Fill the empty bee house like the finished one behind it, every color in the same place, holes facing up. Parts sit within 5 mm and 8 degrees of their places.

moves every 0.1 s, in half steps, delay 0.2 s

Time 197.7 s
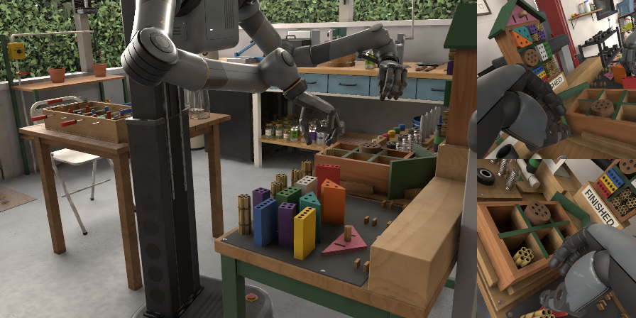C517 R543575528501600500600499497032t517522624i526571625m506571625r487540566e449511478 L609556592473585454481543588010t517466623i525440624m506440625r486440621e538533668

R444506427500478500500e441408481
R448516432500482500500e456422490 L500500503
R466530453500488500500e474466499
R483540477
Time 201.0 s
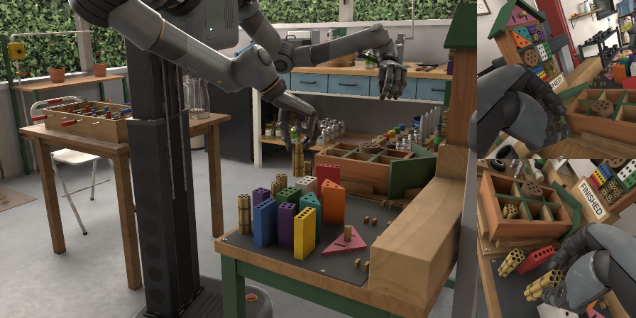C517 R536566517501600500600499505022t517527624i525565625m506565625r487541562e437489472 L609556592474585454481543588010t517466623i525440624m506440625r486440621e538533668

R567484585498516501500e596598519
R567488588500516500500e604592533
R564488587499514498500 L500500500
R562490584499510498500
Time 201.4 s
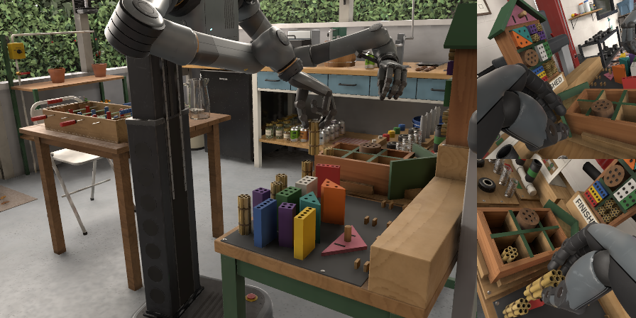C517 R548562533500600500600500494022t517527624i525565625m506565625r487541562e457509477 L609556592474585454481543588010t517466623i525440624m506440625r486440621e538533668

R551498569499506498500
R537508550500504500500
R519508526 L499500498
hold
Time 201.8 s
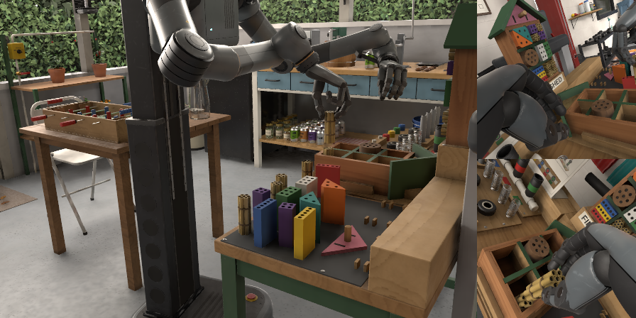C517 R561561551501600499599499487022t517527624i525565625m506565625r487541562e475520487 L609556593473585454481543588010t517466623i525440624m506440625r486440621e538533668

R499500498
hold
hold
R500508500500502500500
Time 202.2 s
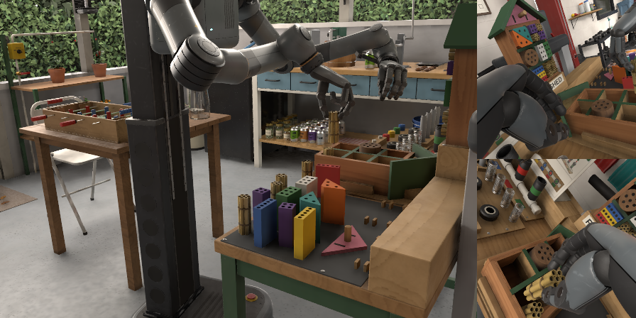C517 R562562552501600499599499487022t517527624i525565625m506565625r487541562e476520488 L609556592474585454481543588010t517466623i525440624m506440625r486440621e538533668

R502516499501504502500
R502516499
R500514500e499500498
R500516500e499500498 L498500501
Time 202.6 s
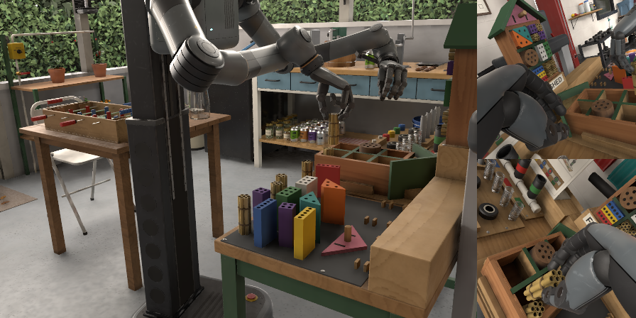C517 R562564552500600500599500485022t517527624i525565625m506565625r487541562e476521488 L609556592473585454481543588010t517466623i525440624m506440625r486440621e538533668

R499516498e496502501
R497514500e496502501
R500512500
R500512500 L500500500
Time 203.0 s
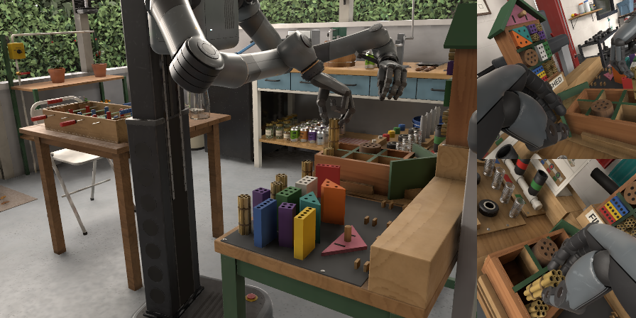C517 R562567552500600500599500485022t517527624i525565625m506565625r487541562e475521488 L609556592473585454481543588010t517466623i525440624m506440625r486440621e538533668

R500512500
R499508498
hold
hold
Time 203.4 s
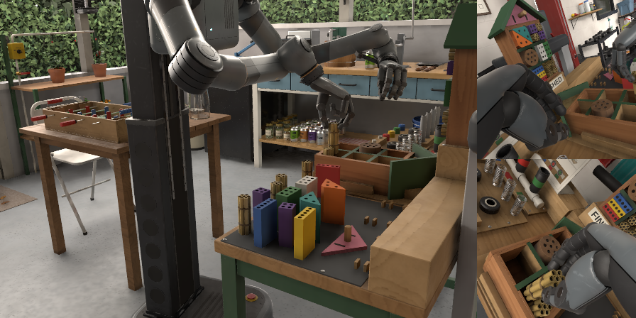C517 R562570552500600500599500485022t517527624i525565625m506565625r487541562e475522489 L609556592473585454481543588010t517466623i525440624m506440625r486440621e538533668

hold
R500518503
R500540503
R498552501
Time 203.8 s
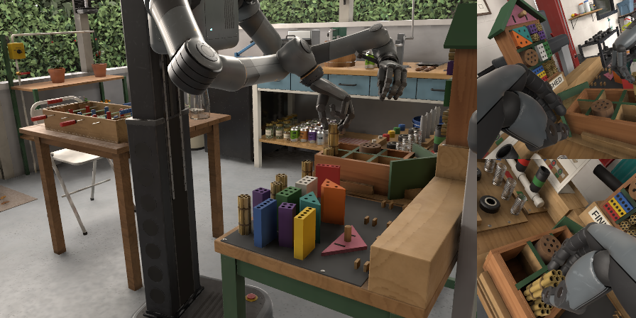C517 R562573552500600500599500485022t517527624i525565625m506565625r487541562e475523489 L609556592473585454481543588010t517466623i525440624m506440625r486440621e538533668

R498554501
R500544500
R500530500500502497500
R498514501
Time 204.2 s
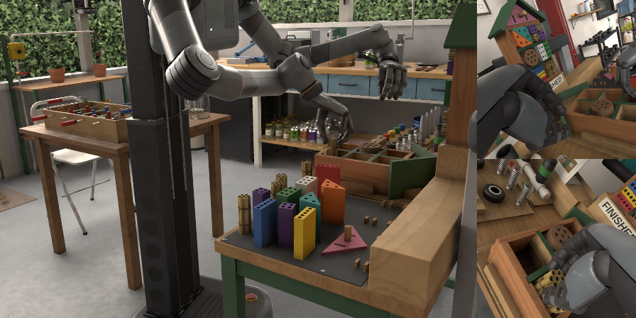C517 R562582552500600500599500485022t517527624i525565625m506565625r487541562e473526492 L609556592473585454481543588010t517466623i525440624m506440625r486440621e538533668

R498504501500500500500
hold
hold
R500498500500512500500e505502504
R500498500500520500500
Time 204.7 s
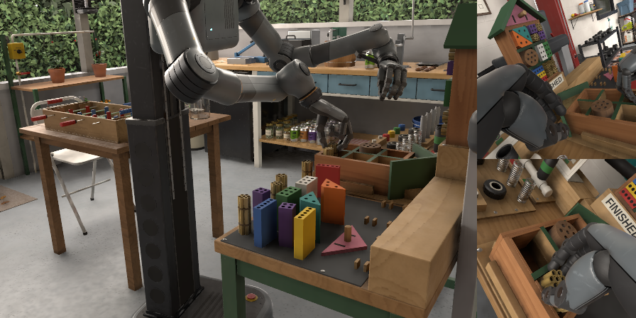C517 R561584552501600500599499484022t517527624i525565625m506565625r487541562e472527492 L609556592473585454481543588010t517466623i525440624m506440625r486440621e538533668

R501500502500514500500
hold
Rt502506499i500498500
hold
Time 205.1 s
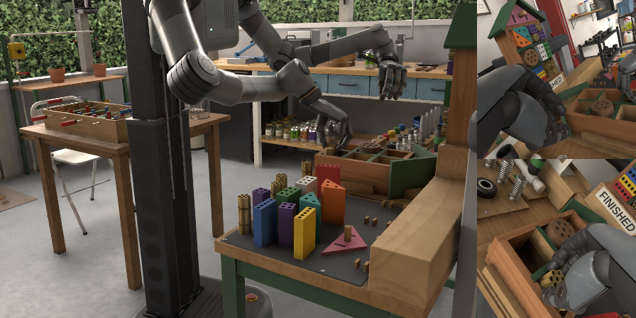C517 R562584552501600500597499475022t517527624i525565625m506565625r487541562e473528494 L609556592473585454481543588010t517466623i525440624m506440625r486440621e538533668

Rt501504499m500498499
Rt499501500i500499500m500499500
Rt499499500i500500499m500501500
Rt499499500i500501500m500502500
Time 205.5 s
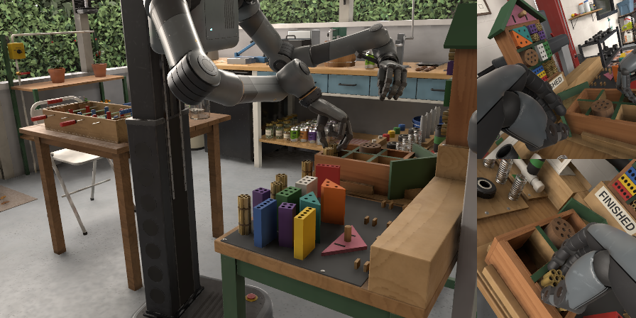C517 R562584552501600500597499475022t518527624i525566625m506565625r487541562e473528494 L609556592473585454481543588010t517466623i525440624m506440625r486440621e538533668

Rt500498500i500502500m500502500
Rt500497500i500503500m500503500
Rt500496500i500504500m500505500r500500501
Rm500504500r500499503
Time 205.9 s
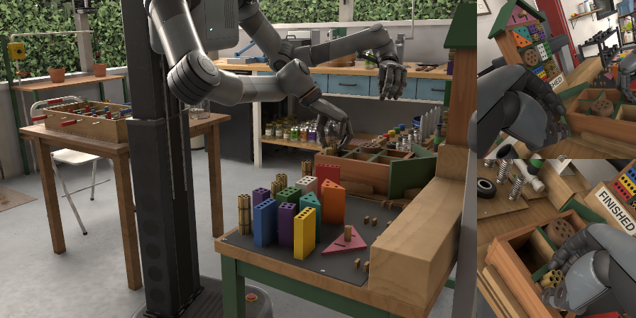C517 R562584552501600500597499475027t517524624i525568625m506568625r487541562e473528494 L609556592473585454481543588010t517466623i525440624m506440625r486440621e538533668

Rt500499500r500499504
hold
Rm500499500r500500502
R499498498t500501499m500499499
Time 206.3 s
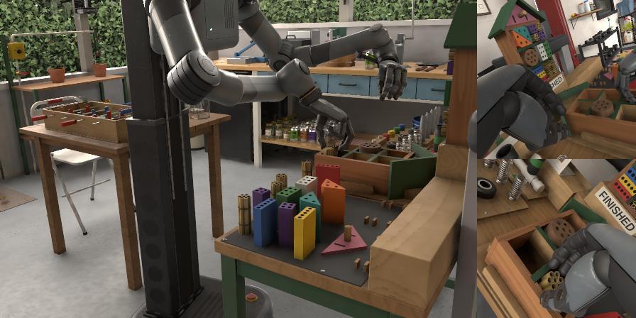C517 R562584552501600500597499475033t517522624i526571625m506572625r487540566e473528494 L609556592473585454481543588010t517466623i525440624m506440625r486440621e538533668

R499492498
R496470495500494500500
R489450488500488500500
R473458470500478500500
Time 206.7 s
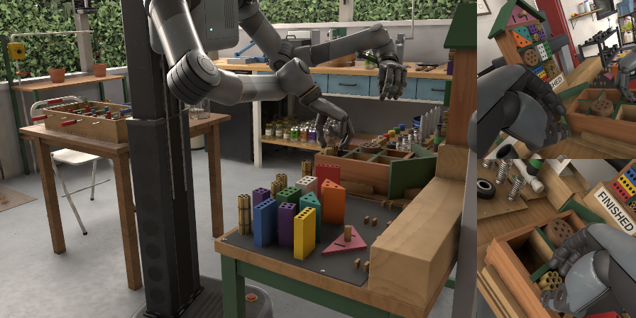C517 R561580551501600500598499478032t517523623i526571625m506571624r487540566e473527493 L609556592473584454481543588010t517466623i525440624m506440625r486440621e538533668

R458478454500468500500 L499498498
R453494450500464500500
R456498453500464500500e446434450
R460500455500464500500e452430455
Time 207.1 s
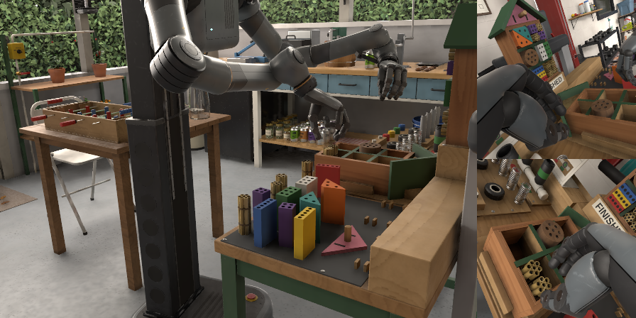C517 R553575542501600500600499501032t517523623i526571625m506571624r487540566e463517482 L609556592473585454481543588010t517466623i525440624m506440625r486440621e538533668

R460502455500464500500e454428464
R457504452500464500500
R457510452500466500500
R467528462501474502500
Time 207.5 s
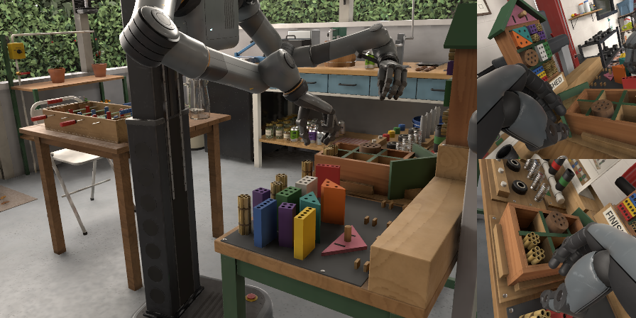C517 R544576532501600500596499529032t517523623i526571625m506571624r487540566e453502474 L609556592473584454481543588010t517466623i525440624m506440625r486440621e538533668

R481542477501484502500
R493530490
R499512498500498500500
hold
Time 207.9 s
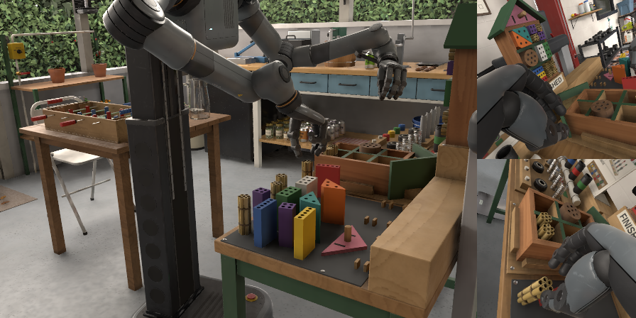C517 R540582527501600500592499539032t517523623i526571625m506571624r487540566e449497472 L609556592473585454481543588010t517466623i525440624m506440625r486440621e538533668

R497500500
R497502500
R500514500
R500526500500502500500
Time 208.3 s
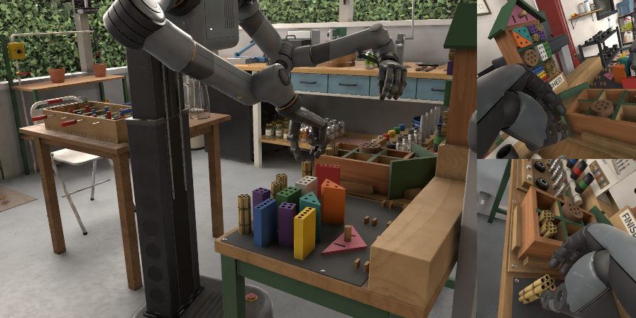C517 R540583527501600500592499539032t517523623i526571625m506571624r487540566e449497473 L609556592473585454481543588010t517466623i525440624m506440625r486440621e538533668

R500528500
R500524500 L500500500
R498514501
hold
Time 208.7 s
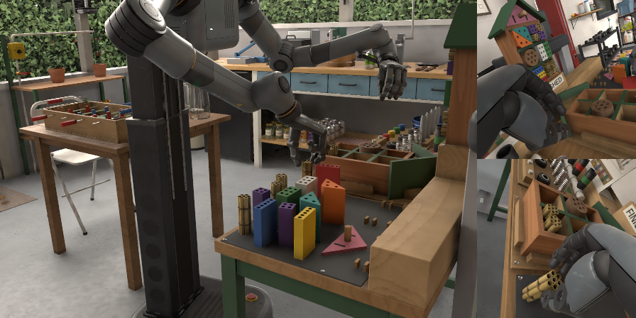C517 R540588527501600500592499538032t517523623i526571625m506571624r487540566e449501474 L609556592473585454481543588010t517466623i525440624m506440625r486440621e538533668

R500500500
hold
Rt500502500i500496499m500498500
Rt500504500i499494499m500496500
Rm500496500
Rt500503500i500496500m500496500
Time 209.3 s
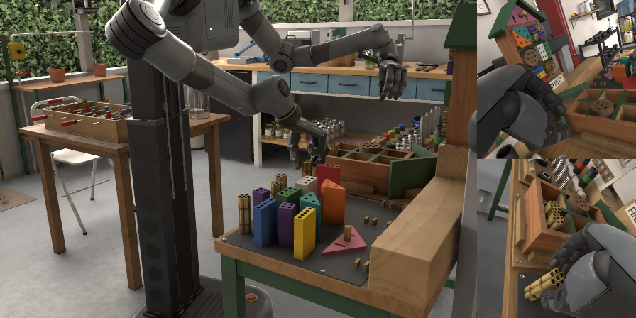C517 R540589527501600500592499538027t517524623i525567624m506569624r487540566e449502474 L609556592473585454481543588010t517466623i525440624m506440625r486440621e538533668

Rt500499500i500501500m500496500
Rm500496500
Rt500501500i500499500m500501500
Rt500505499i500498500m500501500r500500498
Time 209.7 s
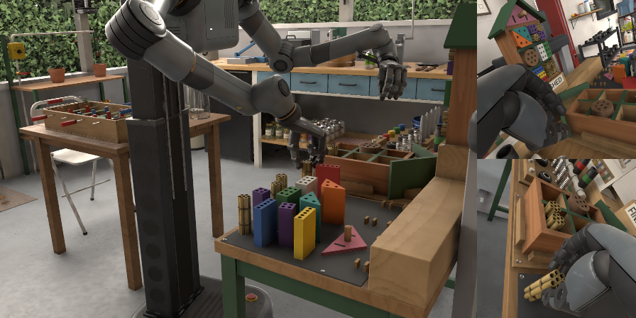C517 R540589527501600500592499538025t517524623i525566624m506564625r487540566e449502474 L609556592473585454481543588010t517466623i525440624m506440625r486440621e538533668

Rr500500497
Rm500498500r500500497
R500496500i500498500m500498499r500500498
R500484500r500501498
